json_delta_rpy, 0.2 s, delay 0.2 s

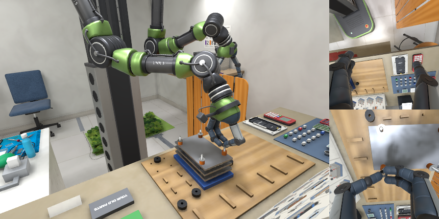R 594 -35 109, 1 5 -100, -98 20 0, 2, tips 0 -12 129, 12 7 130, -12 7 130. L 371 320 222, 0 0 -100, 44 90 0, 126, tips 0 75 145, 12 -74 147, -12 -74 147. Base. Camera 857 -473 429, -71 60 -37, 66 75 -7

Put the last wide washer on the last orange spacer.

{"right": {"grip": 0.00}}
